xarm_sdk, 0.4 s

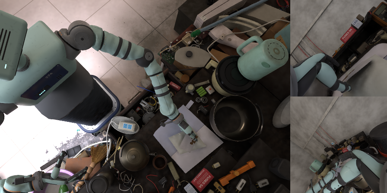R 425 -106 393, -16 98 -9, 97 14 -21, 81, tips 13 -10 103, 18 89 104, 3 90 105. L 712 318 58, 65 2 -76, -76 -2 -65, 40, tips 12 -3 105, 12 -75 105, 5 -37 62. Camera 543 139 1135, -15 14 -98, 70 71 0
right.set_servo_cartesian([425.2, -106.2, 393.2, -112.0, -76.8, 30.8])
right.set_gripper_position(850)
right.move_thumb(12.6, -10.3, 103.3)
right.move_index(17.8, 89.0, 104.3)
right.move_middle(3.4, 89.6, 105.3)
left.set_servo_cartesian([711.7, 317.6, 57.8, -139.4, 0.1, -88.2])
left.set_gripper_position(424)
left.move_thumb(12.4, -3.2, 104.7)
left.move_index(12.4, -75.5, 105.5)
left.move_middle(5.3, -36.5, 62.3)

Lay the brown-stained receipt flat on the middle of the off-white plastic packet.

right.set_servo_cartesian([425.5, -106.4, 393.1, -111.9, -76.8, 30.7])
left.set_servo_cartesian([700.7, 317.3, 58.1, -143.7, -0.3, -88.2])
left.set_gripper_position(438)
left.move_thumb(12.5, -2.3, 104.6)
left.move_index(12.5, -76.9, 105.2)
left.move_middle(5.3, -36.6, 62.2)
